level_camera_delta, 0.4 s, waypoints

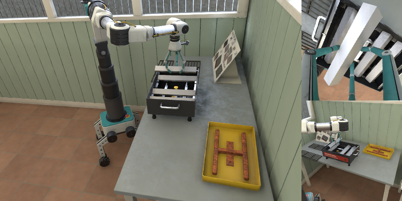R 103 695 1325, 0 100 0, -22 0 -98, 67, tips 0 -48 199, 31 19 199, -30 19 198. Base. Camera 908, -5 57 82, 100 9 0

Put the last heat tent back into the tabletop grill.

R495530463500500500485t500523497i496484498m505483497 B500500500
